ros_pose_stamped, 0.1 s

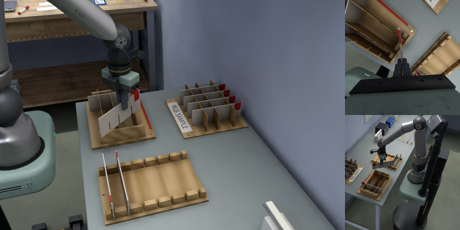R 374 40 160, 0 0 -100, 66 -76 0, 2. Base. Camera 274 -819 725, 24 78 -58, 96 -29 1
pose: {position: {x: 0.3737, y: 0.0397, z: 0.1595}, orientation: {x: 0.937, y: 0.350, z: 0.000, w: 0.001}}
gripper: {position: 0.0018}
base: {forward: 0.0000, left: 0.0000, turn_left: 0.000}

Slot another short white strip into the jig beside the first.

pose: {position: {x: 0.3746, y: 0.0761, z: 0.1595}, orientation: {x: 0.961, y: 0.275, z: 0.000, w: -0.001}}
gripper: {position: 0.0001}
